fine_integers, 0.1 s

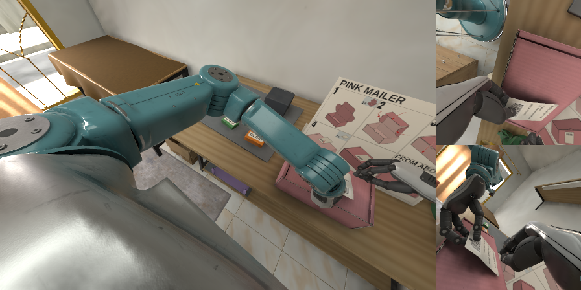R 555 -161 139, 14 52 -84, 22 81 54, 0, tips 14 42 122, 22 51 126, 4 50 125. L 485 -129 117, 81 -49 -33, 48 20 86, 0, tips 14 -44 123, 21 -51 125, 4 -59 124. Base. Head 40 54. Camera 145 47 538, 45 38 -81, 64 -77 0
55496,-16069,13861,3870,29223,8602,0,1405,4245,12203,2187,5093,12574,373,4964,12504,48521,-12891,11694,14377,12868,3982,0,1409,-4387,12286,2080,-5123,12480,392,-5910,12391,0,0,0,6983,9478

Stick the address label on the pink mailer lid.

54941,-13406,12179,3879,29206,8625,0,1443,4203,12254,2184,4963,12504,385,4990,12445,48518,-12900,11693,14381,12864,3980,0,1843,-6495,11286,1949,-3382,11693,408,-5529,12252,-2,-2,-1,6979,9479
